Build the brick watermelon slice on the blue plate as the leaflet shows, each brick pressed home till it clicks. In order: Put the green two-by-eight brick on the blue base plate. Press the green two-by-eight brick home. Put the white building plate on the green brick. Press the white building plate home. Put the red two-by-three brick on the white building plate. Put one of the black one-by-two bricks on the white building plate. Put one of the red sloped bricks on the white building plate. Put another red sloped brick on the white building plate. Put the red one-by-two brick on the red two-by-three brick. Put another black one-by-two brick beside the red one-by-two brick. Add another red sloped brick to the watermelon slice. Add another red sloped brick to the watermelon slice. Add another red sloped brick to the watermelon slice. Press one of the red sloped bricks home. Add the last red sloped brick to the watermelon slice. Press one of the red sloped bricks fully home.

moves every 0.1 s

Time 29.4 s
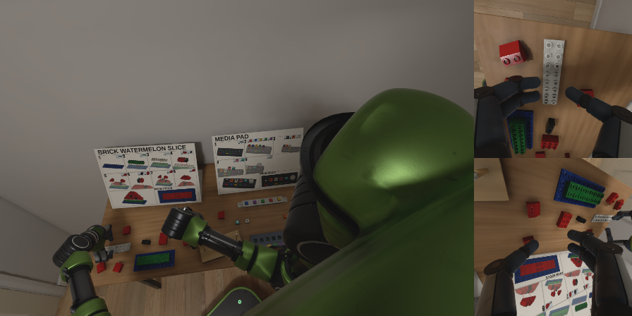C552 R445707318452587513418460460045t500469645i512530647m488530647e536658270 L370729307499600502484498599034t500526630i512475630m488475630e427651225

R534496521495540514500
R532497519496538514500
R528498517496536513500
R521500512497529511500
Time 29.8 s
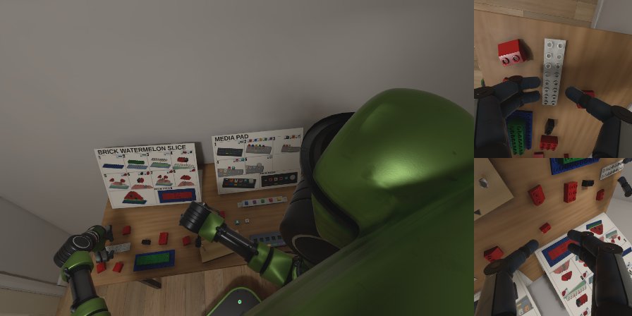C552 R455706325448580531416446499045t500469645i512530647m488530647e544657265 L370730308500600502483498599034t500526630i512475630m488475630e426651225

R513500507498521508500
R506500503499512504500
hold
hold
